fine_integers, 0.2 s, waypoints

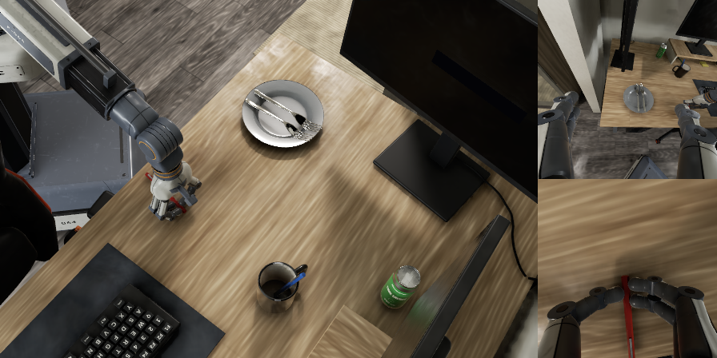R 390 -555 10, 7 -10 -99, -82 -57 0, 5, tips 0 -12 129, 12 9 130, -12 10 130. L 600 -80 403, 46 -62 -64, -73 -67 12, 126, tips 0 75 145, 12 -74 147, -12 -74 147. Camera 429 -1138 1182, 13 47 -87, 99 -15 6
38965,-55474,1019,27274,-14321,1619,464,0,-1225,12907,1152,918,13033,-1151,979,13007,60013,-8026,40332,23145,-9481,10122,12610,0,7515,14544,1151,-7410,14652,-1152,-7410,14652

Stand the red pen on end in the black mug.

45162,-61436,9563,27239,-12042,6139,0,0,-877,12620,1151,523,12848,-1152,603,12864,59986,-8032,40347,23139,-9486,10123,12610,0,7515,14544,1152,-7410,14652,-1151,-7410,14652
